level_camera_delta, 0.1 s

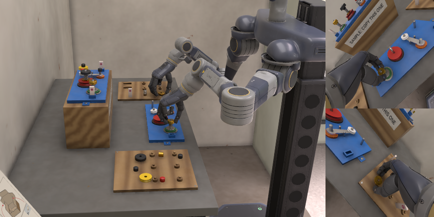R 5 678 1740, 0 100 0, -91 0 -41, 41, tips 15 19 124, 23 75 125, 6 75 125, -10 40 67, -22 39 60. L 40 646 1373, 0 100 0, 99 0 -17, 19, tips 19 -28 124, 24 -62 126, 6 -62 125, -10 -40 59, -21 -39 54. Base. Camera 693, 1 40 92, 100 -2 0

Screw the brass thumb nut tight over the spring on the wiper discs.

R500500500500500500500t500501500i500500500m500499500r500500499l500500500 L500500501501525501485t498469487i497518493m500515493r500499498l500499499 B500500500
